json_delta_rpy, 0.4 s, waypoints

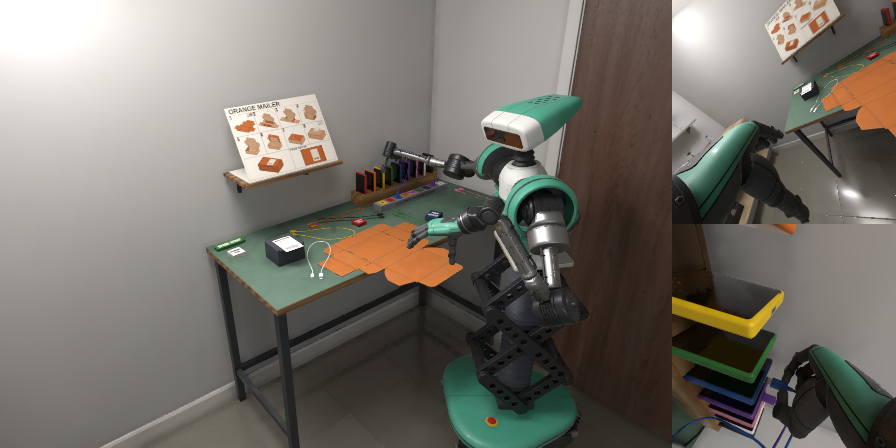R 391 -836 1039, -65 -62 -44, 68 -73 3, 2, tips 18 34 106, 20 57 108, 6 45 63, -10 43 56, -22 42 51. L 370 342 1124, 24 -13 -96, -84 46 -27, 96, tips 15 12 123, 21 -106 124, 4 -106 125, -13 -107 122, -28 -104 102. Base. Camera 552 1536 1763, 7 -91 -42, -100 -5 -4

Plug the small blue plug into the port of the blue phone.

{"right": {"position": {"x": 0.3, "y": -0.1, "z": -5.7}, "rotation": {"roll": 0.1, "pitch": -0.2, "yaw": 0.1}, "grip": 0.00, "thumb": {"thumb_x": 1.9, "thumb_y": 10.0, "thumb_z": -5.0}, "index": {"index_x": 1.0, "index_y": -10.9, "index_z": -5.9}, "middle": {"middle_x": 0.0, "middle_y": -0.7, "middle_z": -0.4}, "ring": {"ring_x": -0.2, "ring_y": 0.0, "ring_z": -0.2}, "little": {"little_x": 0.7, "little_y": -0.7, "little_z": 0.6}}, "left": {"position": {"x": -0.2, "y": 0.1, "z": 0.1}}, "base": {"forward": 0.0, "left": -0.2, "turn_left": 0.0}}
